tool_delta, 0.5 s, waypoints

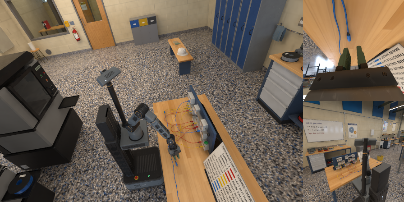R 28 1243 663, 16 92 -36, 92 -1 40, 20. Base. Camera 1327, -10 65 75, 99 15 0

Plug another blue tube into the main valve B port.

R489486516503499505500 B500500500
